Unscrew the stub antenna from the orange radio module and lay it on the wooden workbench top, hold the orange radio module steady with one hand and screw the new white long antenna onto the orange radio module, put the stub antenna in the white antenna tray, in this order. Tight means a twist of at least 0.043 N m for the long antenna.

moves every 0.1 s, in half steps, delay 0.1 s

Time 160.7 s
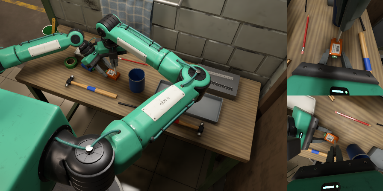C558 R468704419499600500599501513007e540655358 L461724423560573468454499411039e340692407

R500498500
hold
hold
R500498500500512500500
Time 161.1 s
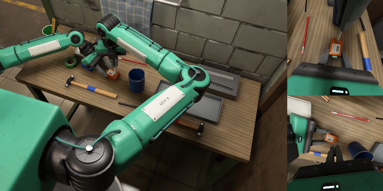C558 R468704419499600500600501509007e540656358 L461724424560573468454499411039e340692407

R500498500500524500500
R500498500500528500500
R500498500500528500500
R500498500500528500500e497500503
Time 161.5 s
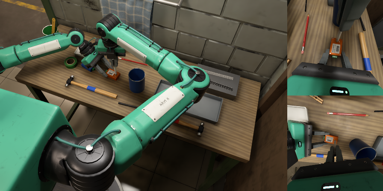C558 R468704419499600500600501492007e539656358 L461724424560573468454499411039e340692407

R500498500502528499500
R500498500502528499500
R500498500500528500500
R500498500500528500500
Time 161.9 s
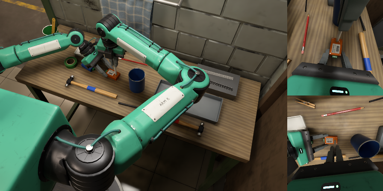C558 R468704419499600500595501468007e539657358 L461724424560573468454499411039e340692407

R502498499500530500500
R502498499500530500500
R500498500500528500500
R500498500502528499500
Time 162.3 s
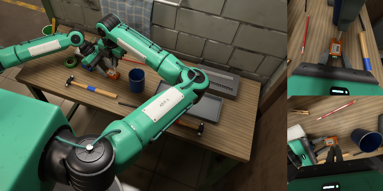C558 R468704419499600500587501450007e539658358 L461724423560574468454499411039e340691407

R500498500502528499500e500496503
R502498499500528500500
R502498499500528500500
R502498499500522500500
